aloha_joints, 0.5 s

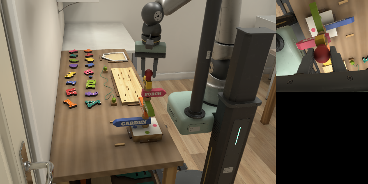R joints 0 1 105 117 -2 63 119, -51 361 275, 0 0 -100, 23 97 0, 31. Torso joints 478. Base. Camera -915 607 679, 86 -21 -48, -21 -98 4
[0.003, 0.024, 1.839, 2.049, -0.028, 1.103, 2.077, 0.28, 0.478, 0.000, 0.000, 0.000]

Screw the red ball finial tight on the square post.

[0.004, 0.024, 1.839, 2.049, -0.027, 1.103, 2.098, 0.42, 0.478, 0.000, 0.000, 0.000]
